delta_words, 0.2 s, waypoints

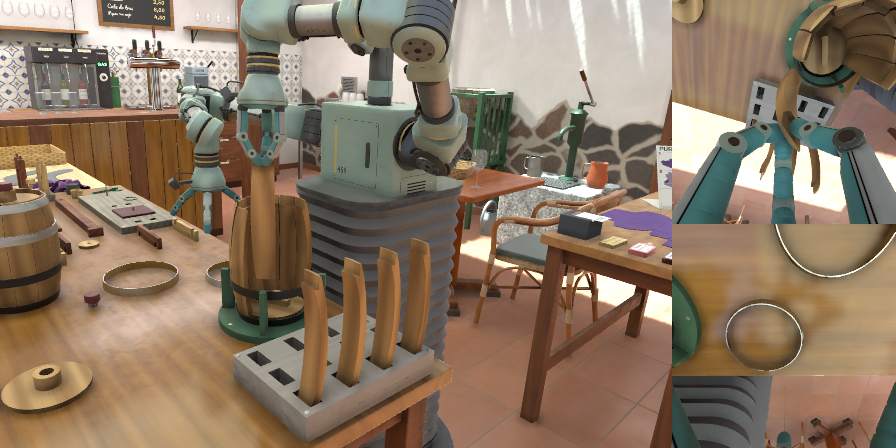R -315 395 1252, 1 100 0, -18 0 98, 142, tips 0 -108 127, 96 55 129, -95 55 129. L -130 165 926, 0 99 -11, 4 11 99, 3, tips 0 16 147, 5 -4 145, -5 -4 145. Base. Camera 545, 1 30 95, 100 -3 0

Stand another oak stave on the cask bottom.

R right 0t500499499i500500500m499500499 L left 15 away 16 cw 16 open 12t500477487i477515481m522514482
